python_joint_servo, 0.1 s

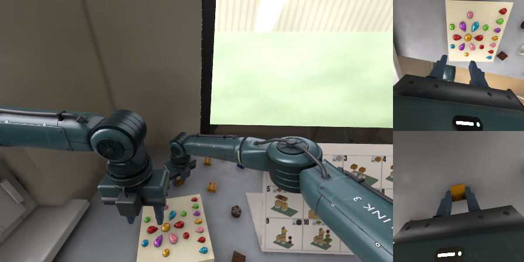R joints 85 -8 -109 51 92 -62 23, 557 93 758, 18 13 -98, 62 -79 1, 31. L joints 107 42 -97 132 103 -85 89, 312 121 920, 0 -1 -100, 1 -100 1, 52. Torso joints 304. Base. Camera 119 4 1255, 85 4 -52, 4 -100 0
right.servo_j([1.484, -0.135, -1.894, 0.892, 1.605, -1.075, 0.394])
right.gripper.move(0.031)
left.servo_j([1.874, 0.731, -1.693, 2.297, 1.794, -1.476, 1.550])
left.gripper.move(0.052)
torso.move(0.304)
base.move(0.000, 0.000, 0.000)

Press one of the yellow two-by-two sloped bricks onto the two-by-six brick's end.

right.servo_j([1.522, -0.115, -1.896, 0.939, 1.623, -1.087, 0.413])
right.gripper.move(0.001)
left.servo_j([1.859, 0.726, -1.713, 2.253, 1.744, -1.468, 1.529])
